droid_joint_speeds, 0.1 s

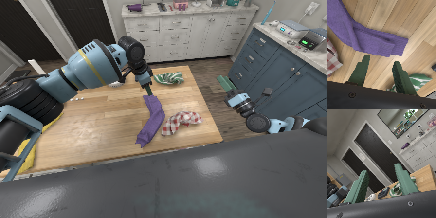R joints 10 73 -25 125 99 38 168, 477 -328 1052, 93 29 23, 37 -79 -49, 50. L joints 97 10 -79 72 79 -86 -14, 553 -6 972, 5 -16 -99, 97 26 1, 44. Torso joints 471. Base. Head -10 55. Camera 141 -13 1380, 57 -10 -82, -17 -99 0

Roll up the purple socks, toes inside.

[0.00, 0.00, 0.00, -0.01, -0.01, 0.00, 0.02, 0.55, -0.02, -0.08, -0.03, -0.16, -0.01, 0.00, -0.07, 0.60, 0.000, 0.000, 0.000, 0.00, 0.00, 0.00]
